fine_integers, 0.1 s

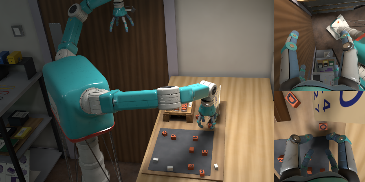R 542 -384 59, 4 6 -100, 0 -100 -6, 51, tips 0 -32 123, 32 0 123, 0 32 123, -32 0 123. L 420 301 419, 0 0 -100, 0 -100 0, 126, tips 0 73 123, 73 0 123, 0 -73 123, -73 0 123. Base. Camera -295 -1533 1092, 33 80 -50, 89 -44 -11
54227,-38446,5950,-30846,12,-578,5091,0,-3210,12282,3213,0,12310,0,3221,12331,-3155,0,12271,41965,30067,41889,31412,10,-19,12610,0,7272,12312,7280,0,12308,0,-7278,12309,-7279,0,12309,0,0,0

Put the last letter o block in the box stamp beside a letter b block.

55801,-38525,5153,-30838,-910,-752,5113,0,-3220,12280,3193,0,12303,0,3219,12334,-3160,0,12274,41958,30122,41873,31410,10,-13,12610,0,7273,12312,7281,0,12308,0,-7278,12309,-7280,0,12308,14,0,0
